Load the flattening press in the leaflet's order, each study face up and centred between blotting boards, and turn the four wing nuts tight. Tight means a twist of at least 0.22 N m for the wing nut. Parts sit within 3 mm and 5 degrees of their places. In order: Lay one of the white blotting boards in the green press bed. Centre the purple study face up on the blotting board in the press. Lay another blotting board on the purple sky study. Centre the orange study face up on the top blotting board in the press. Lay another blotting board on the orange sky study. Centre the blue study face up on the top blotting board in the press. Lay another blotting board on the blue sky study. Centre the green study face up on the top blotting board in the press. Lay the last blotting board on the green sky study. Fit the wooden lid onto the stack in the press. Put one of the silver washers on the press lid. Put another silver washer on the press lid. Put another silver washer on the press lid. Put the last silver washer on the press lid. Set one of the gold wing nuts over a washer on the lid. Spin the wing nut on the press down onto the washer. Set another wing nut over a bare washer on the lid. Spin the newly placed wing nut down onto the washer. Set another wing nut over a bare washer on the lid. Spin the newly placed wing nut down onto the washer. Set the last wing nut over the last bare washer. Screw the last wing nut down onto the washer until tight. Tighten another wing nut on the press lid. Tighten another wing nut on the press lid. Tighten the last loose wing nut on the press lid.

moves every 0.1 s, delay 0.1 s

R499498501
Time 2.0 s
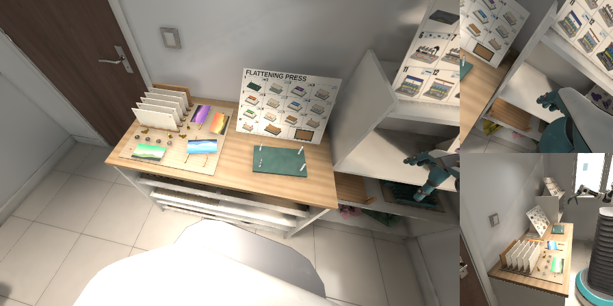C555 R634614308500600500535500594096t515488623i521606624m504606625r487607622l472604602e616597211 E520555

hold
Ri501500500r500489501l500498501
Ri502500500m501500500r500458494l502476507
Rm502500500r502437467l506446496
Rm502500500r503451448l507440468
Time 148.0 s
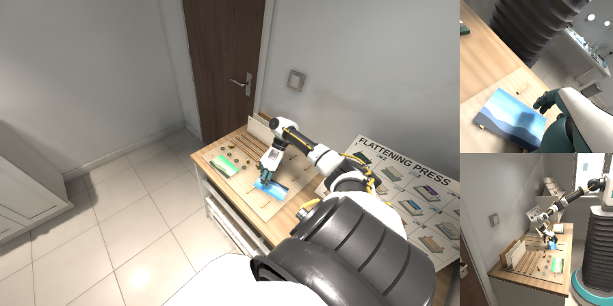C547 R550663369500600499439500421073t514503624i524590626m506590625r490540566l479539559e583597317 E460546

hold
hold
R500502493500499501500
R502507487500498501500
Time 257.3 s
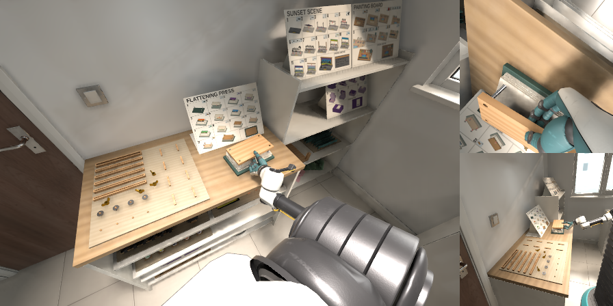C547 R536660399469492595509599512006t517533625i524554625m506553624r490543556l478542551e582620284 E460546

R499497501497500501500
R499498500497501502500
R499499500498501502500t502532486m499490495
R499500500498500502500
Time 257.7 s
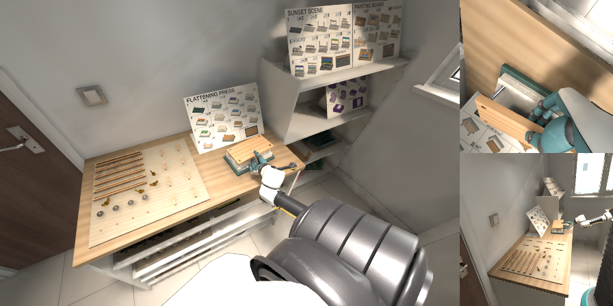C547 R537660399470495595506600507006t516534624i525555625m506555625r490543556l478542551e584619284 E460546

hold
R498500500500500501500
hold
hold
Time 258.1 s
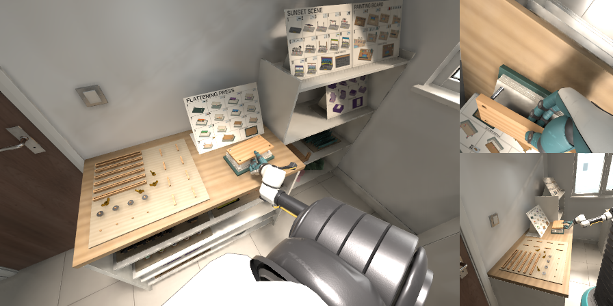C547 R537660399470497595505600505006t516534625i525555625m506555625r490543556l478542551e584618285 E460546

R498499500499500501500
R498500500
R498500500498500502500
R498500500497500502500
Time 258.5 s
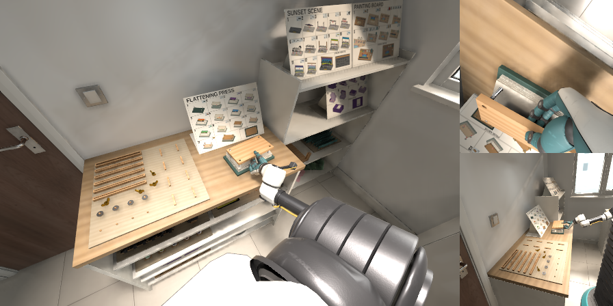C547 R537660399470498595504600504006t516534625i525555625m506554625r490543556l478542551e585618285 E460546

R498500501497500501500
R498500501496500499500t502524490i497489495m500493496
R498498501492501497500t501509498i499496499m500498499
R498497502489501494500t500499500i500501500m500501500
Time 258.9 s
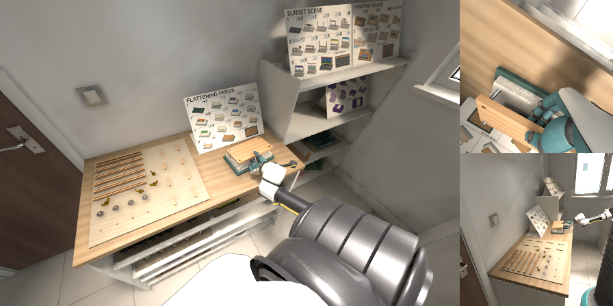C547 R536661399470504595504600497006t517533625i525555625m506555625r490543556l478542551e585617287 E460546

R498497502487501493500t500497500i500503500m500503500
R498496502486500492500t500496499i500505500m500505500
R498496503485500492500t499496499i500509500m500509500r500498504l501498503
R498497503484500491500t499498500i499506500m500510501r500499504l501497504
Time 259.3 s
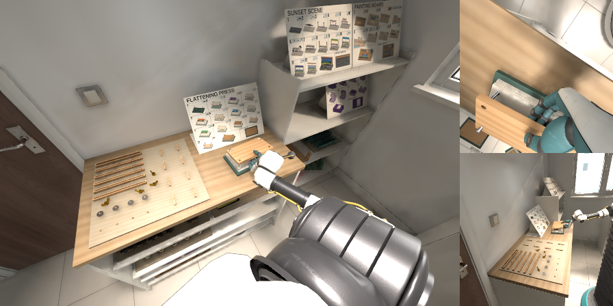C547 R536661399472521593512598481012t517530625i525558625m506557624r490543556l478542551e585615292 E460546

R498499501483500491500t499500500m501509501r500498507l500499503
R498500500484500491500t499502500m501508501r500500504l500499502
R500501497487501492500m501507502r500500503l500500502
R503502493491501494500m500508502r500500502
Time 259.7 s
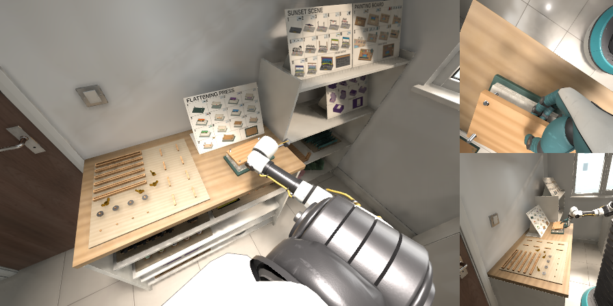C547 R536661400476547585525587458019t515529624i524564625m506563624r490541563l478540555e579615300 E460546

R505503490m500508503r500499503l500500502
R506501491r500500502
R507498488502500501500r500500501l500500502
R509493485503500502500m500505502r500500501l501500502
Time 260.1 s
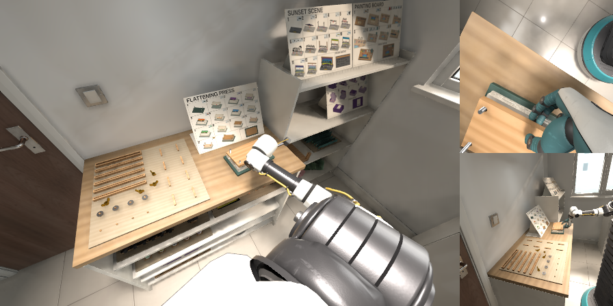C547 R538662396478553582528584453021t515529624i524564625m506567626r490541565l478540558e579615301 E460546

R509486485505500503500m500498500
R508484486506500503500m500495499
R503489490m500495499
hold
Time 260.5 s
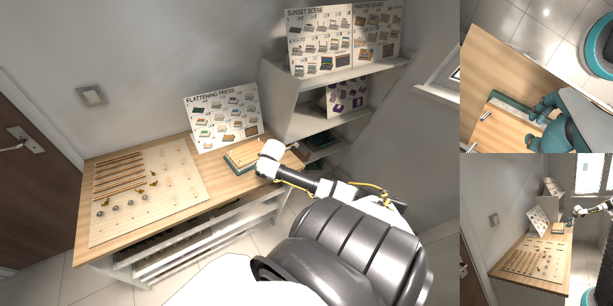C547 R542657390477546586525588459021t515529624i524564625m506566626r490540566l479539559e592603299 E460546

R498498499500500501500
hold
hold
R490498495499502502500t500494500i500507500m500506499
